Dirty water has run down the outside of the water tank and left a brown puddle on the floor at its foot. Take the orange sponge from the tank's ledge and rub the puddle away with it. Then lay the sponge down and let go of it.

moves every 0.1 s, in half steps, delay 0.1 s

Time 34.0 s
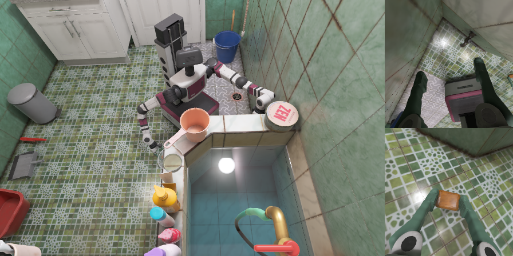C559 R411909428553573457437499423044e378829497 L587819451496600495434493425100e566778508

R500464500e500464500 L500462500e500464500
R500456500e498456500 L500456500e500456500
R500452500e496452499 L500452500e498450500
R500450500e494450499 L502450500e498446500
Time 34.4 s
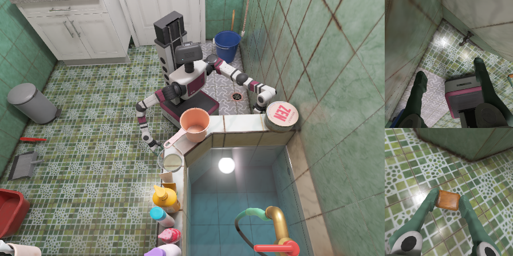C559 R411900428553573457437499423044e378820497 L587809451496600495434493425100e566770508

R500452500e496454499 L502452500e498452500
R500456502e498456500 L500456500e500456500
R500460500e500460500 L500460500e500460500
R500460500e500460500 L500460500e500460500
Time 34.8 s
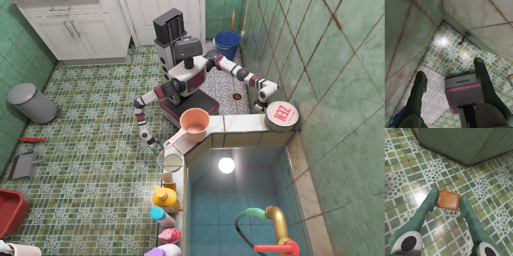C559 R411889428553573457437500423044e377810497 L587799452496600495434493425100e565759508

R500460500e500460500 L500458500e500460500
R500458500e500458500 L500458500e500458500
R500458500e500458500 L500458500e500458500
R500460500e500460500 L500460500e500460500
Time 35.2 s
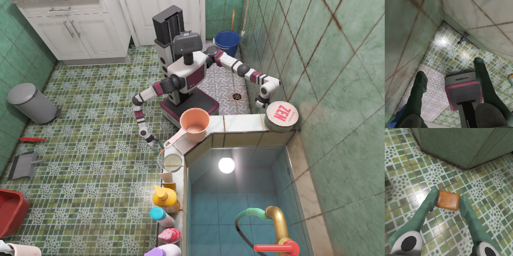C559 R411880428553573457437500423044e377801497 L587789452496600495434493425100e565750508

R500462500e500462500 L500462500e500462500
R500462500e500462500 L500462500e500464500
R500462500e500462500 L500462500e500464500
R500462500e500462500 L500462500e500462500
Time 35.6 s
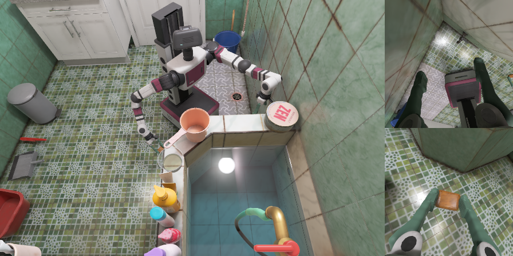C559 R411871428553573457437500423044e377792497 L587781452496600495434493425100e565741508

R500462500e500462500 L500462500e500462500
R502462500e500462500 L500460500e500462500
R500462500e500462500 L500462500e500462500
R500460500e500460500 L500462500e500460500
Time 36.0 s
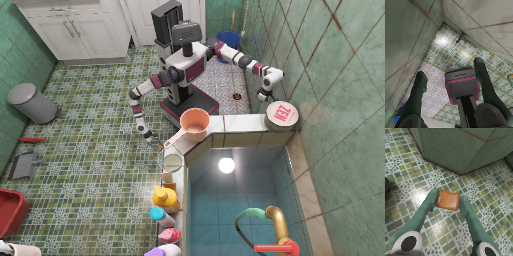C559 R411863428553573457437499423044e377784497 L587772452496600495434493425100e565733508

R500460500e500460500 L500460500e500460500
R500462502e500462500 L500460500e500462500
R500462500e500462500 L500462500e500462500
R500462500e500462500 L500462500e500462500
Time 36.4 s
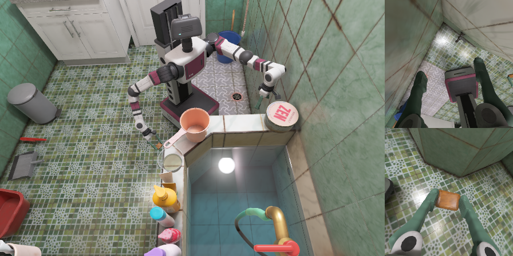C559 R411854428553573457437500423044e378775497 L587764451496600495434493425100e565724508

R500462500e500462500 L500462500e500462500
R500462500e500462500 L500462500e500464500
R500462500e500462500 L500464500e502464500
R500460500e500460500 L502460500e500460500
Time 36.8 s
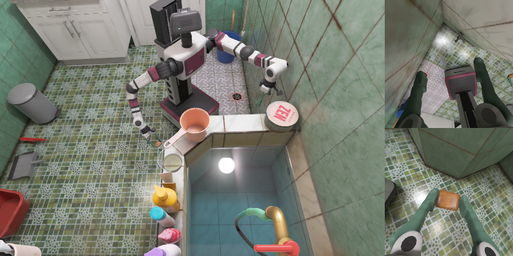C559 R411846428553573457437500423044e378767497 L587755451496600495434493425100e565716508

R500458500e500458500 L502458500e500458500
R500458500e500458500 L500458500e500458500
R500458500e500460500 L500460500e500460500
R500458500e500458500 L500458500e500458500
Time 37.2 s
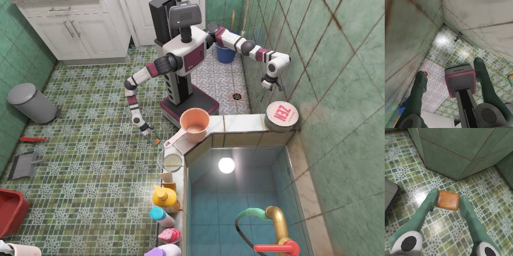C559 R411837428553573457437499423044e378758497 L587746451496600495434493425100e565707508

R500456500e500456500 L500456500e500458500
R500458500e500458500 L500456500e500458500
R500460500e500460500 L500460500e500462500
R502460500e500460500 L500460500e500460500
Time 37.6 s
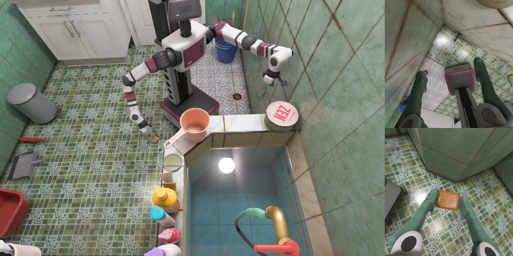C559 R411827428553573457437499423044e378748497 L587737452496600495434493425100e565697508

R500458500e500458500 L500458500e500458500
R500458502e500458500 L500456500e500458500
R500460502e502460500 L500460500e502462500
R500466500e504466499 L500466500e504470501
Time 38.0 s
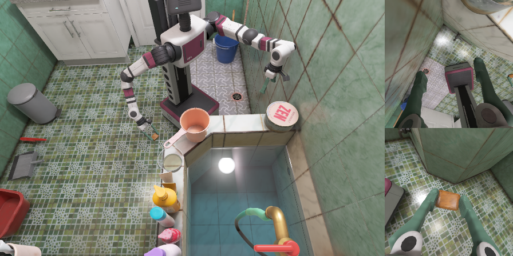C559 R411818428553573457437500423044e378739497 L587727451496600495434493425100e565688508

R500472498e507472497 L500474500e504476501
R500478500e502478498 L500480500e502482500
R500484500e500484500 L500484500e500486500
R500490500 L500490500
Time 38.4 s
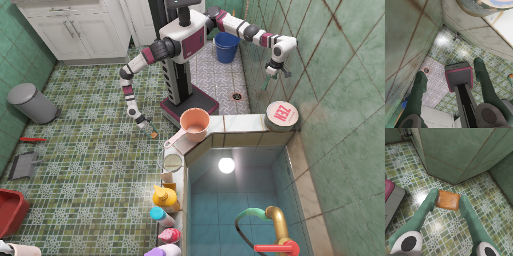C559 R411813428553573457437499422044e379733497 L587722451496600495434493425100e566682508

hold
hold
hold
hold
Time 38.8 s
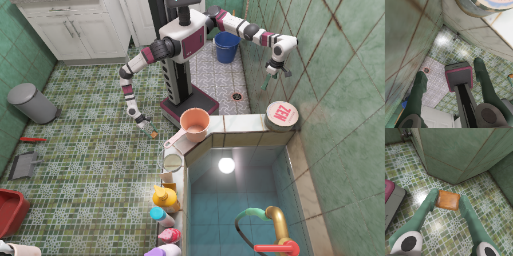C559 R411812428553573457437500423044e379732497 L587721451496600495434494425100e566681508

R500494500 L500494500
R500484500e500484498 L500484500e502486500
R500472500e502472498 L500472502e502478500
R502462500e502464500 L500462500e502464500
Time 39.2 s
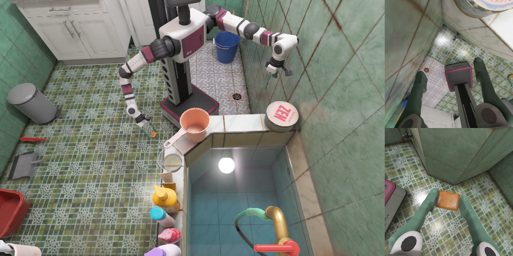C559 R411809428553573457437500423044e378730497 L587719451496600495434493425100e566679508

R500454500e498456500 L500454500e498454500
R500446500e492446500 L500444500e496442499
R500450500e494452501 L500450500e498448500
R500458502e500458500 L500458500e500458500
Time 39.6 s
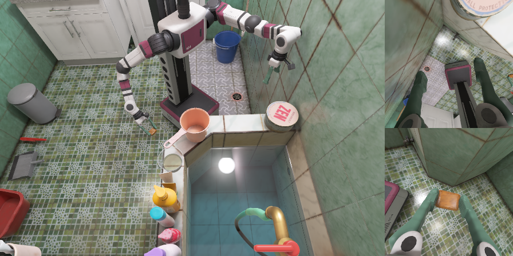C559 R411799428553573457437499423044e378720497 L587708451496600495434493425100e565669508

R500458502e500458500 L502458500e500456500
R500458500e500460500 L502460500e500458500
R500460500e500460498 L500458500e500460500
R500458500e500460500 L500458500e500460500
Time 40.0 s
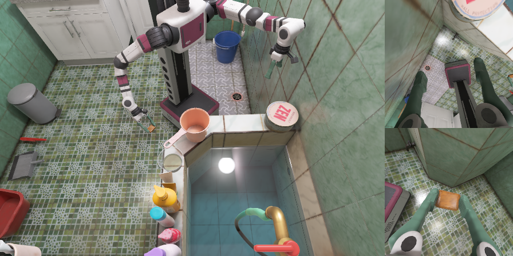C559 R411791428553573457437499423044e378710497 L587700451496600495434493425100e565659508

R500458500e500458500 L500458500e500458500
R500458500e500458500 L500458500e500460500
R500456500e500458500 L500456500e500458500
R500456500e500456500 L500456500e500458500
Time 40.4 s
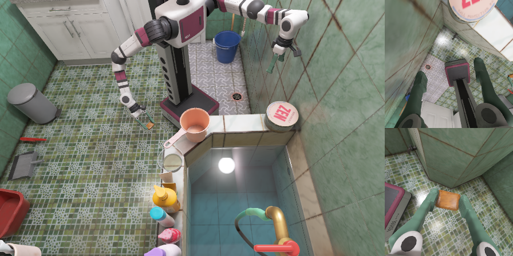C559 R411782428553573457437499423044e378701497 L587691451496600495434493425100e565650508

R500456502e500456500 L500456500e500456500
R500456502e500456500 L500456500e500456500
R500456500e500458500 L500456500e500458500
R500464500e502464498 L500462500e502466500
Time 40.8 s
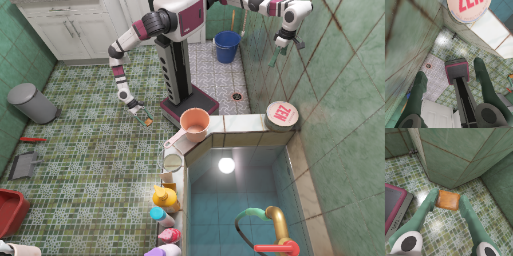C559 R411771428553573457437500423044e378691497 L587680451496600495434493425100e565640508

R500474500e506474499 L500474500e504478501
R502484500e504484499 L500486500
hold
hold
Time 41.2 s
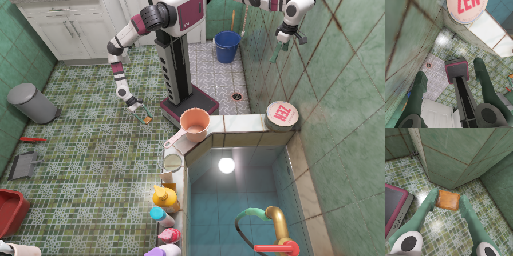C559 R411766429553573457437500423044e379685497 L587675452496600495434493425100e566635508

L500498500
hold
hold
R500484498
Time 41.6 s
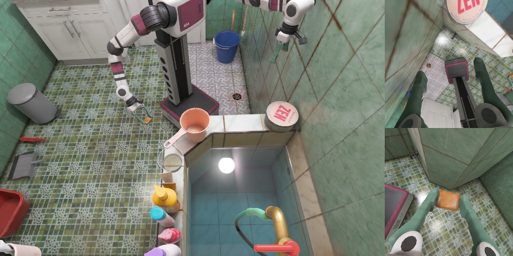C559 R411766428553573457437500423044e379685497 L587675451496600495434494425100e566635508

R503468495
R509452487
R516442479500502498500
R530434463498504498500
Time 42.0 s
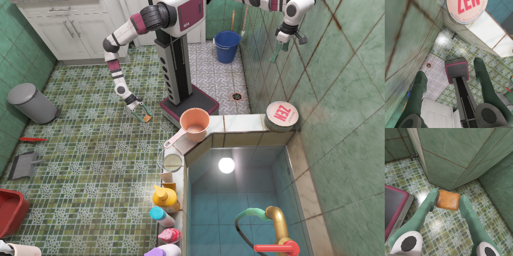C559 R413758426552573457437500423044e375680496 L587675451496600495434494425100e566635508

R541430447498506498500
R549434436498506498500
R555442429496506497500
R558452426496506497500
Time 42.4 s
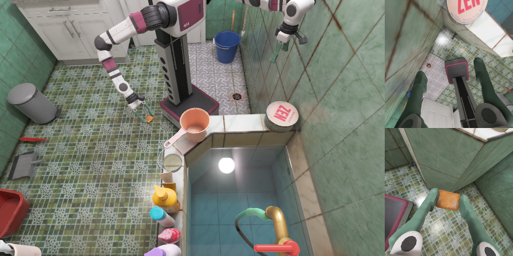C559 R422743414552572454434500425044e371669485 L587675451496600495434494425100e566635508

R560460424496506497500
R565466421497506495500
R565470421497508495500
R563478421498508498500
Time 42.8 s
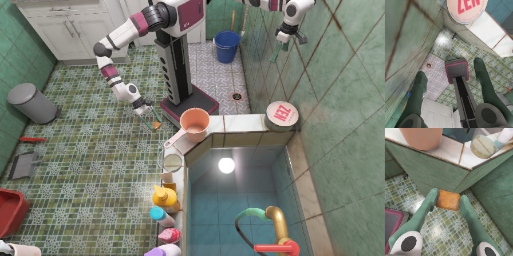C559 R435735397551570450430500428044e375667468 L587675451496600495434494425100e566635508

R563486421498506498500
R564494423498506498500
R561502427500506498500
R549508440
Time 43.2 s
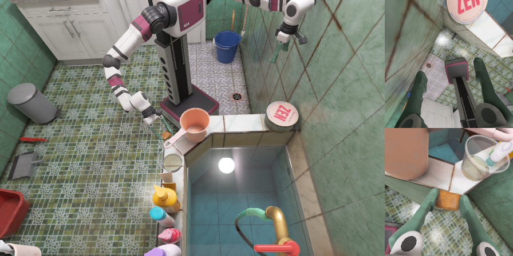C559 R450733380550568446427500432044e386675455 L587675451496600495434494425100e566635508

R537514456
R526520471
R520522482
R512520490
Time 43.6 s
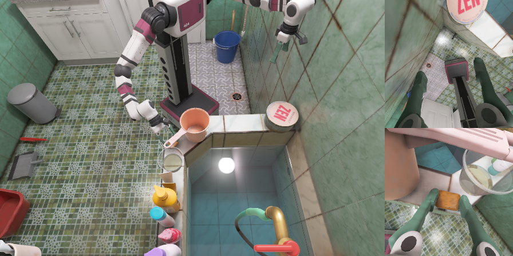C559 R458736370550568447426501432044e397685449 L587675451496600495434494425100e566635508

R505514495
R500508498
hold
hold
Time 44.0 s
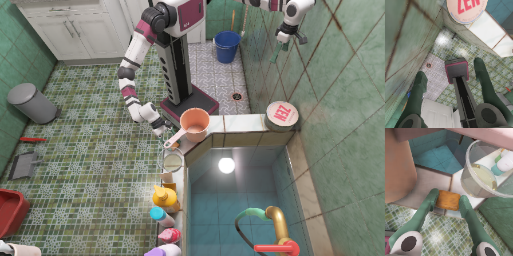C559 R459739369550568446426501432044e401688448 L587675451496600495434493425100e566635508

hold
R500500500500500500525
hold
hold
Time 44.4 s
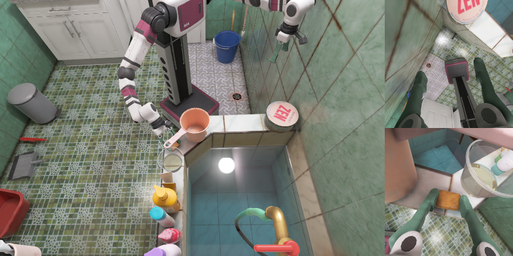C559 R459739369550568446426501432044e401688448 L587675451496600495434493425100e566635508

hold
hold
hold
hold
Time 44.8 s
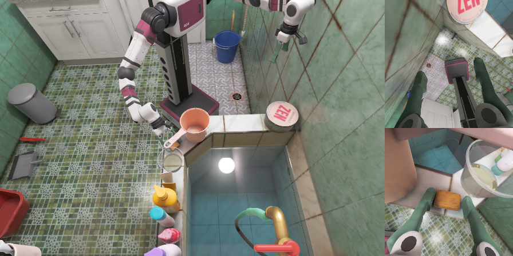C559 R459739369550568446426501432059e401688448 L587675451496600495434493425100e566635508

hold
hold
hold
R492484509
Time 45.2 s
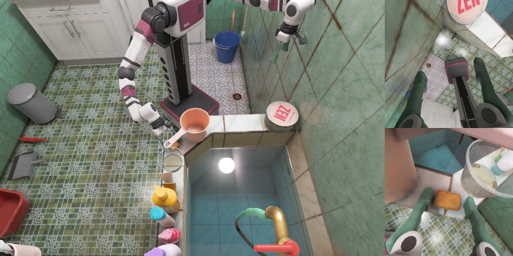C559 R459739369550568446426501432069e401688448 L587675451496600495434493425100e566635508

R480466520
R464452536502500502500
R453448550505500505500
R448450557505500505500
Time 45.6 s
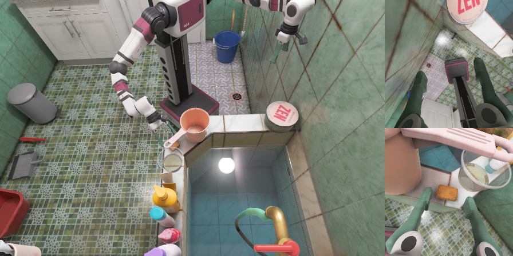C559 R453731375548569447426500433069e393680450 L587675451496600495434493425100e566635508

R448454559507500505500
R460466549505498503500
R473478533
R485490515500500500500
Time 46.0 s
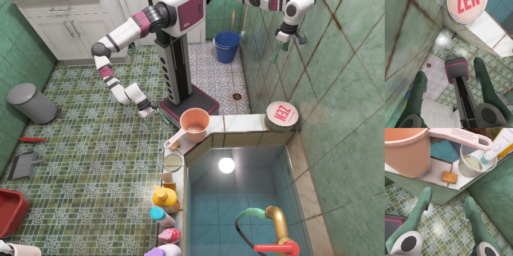C559 R443722387546573450426500432069e382655452 L587675452496600495434493425100e566635508

hold
R498500500500500500500
hold
R500498500
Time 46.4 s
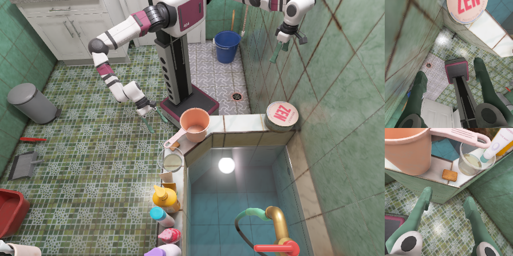C559 R441722388546573450426500433069e381650452 L587675451496600495434494425100e566635508

hold
hold
hold
hold
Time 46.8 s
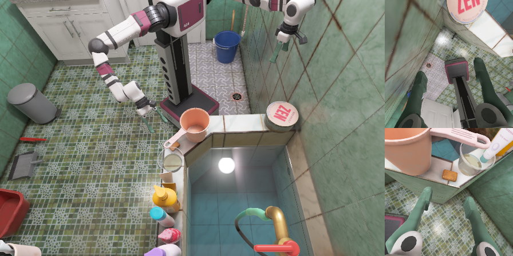C559 R442722388546573450426500433069e381650452 L587675451496600495434493425100e566635508

hold
hold
hold
hold
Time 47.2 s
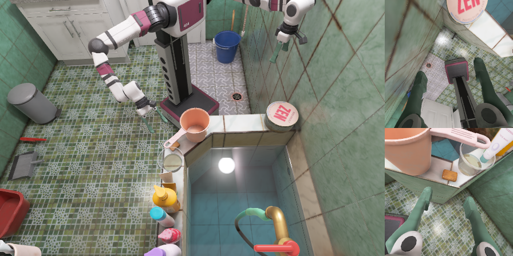C559 R441722388546573450426500433069e381650452 L587675451496600495434493425100e566635508

hold
hold
hold
hold
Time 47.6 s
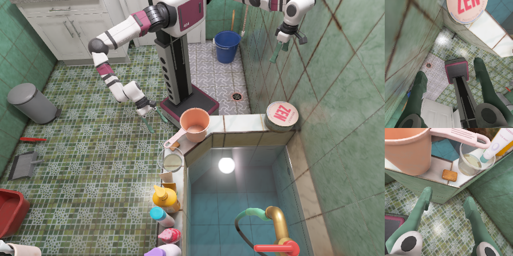C559 R441722388546573450426500433069e381650452 L587675451496600495434493425100e566635508

done
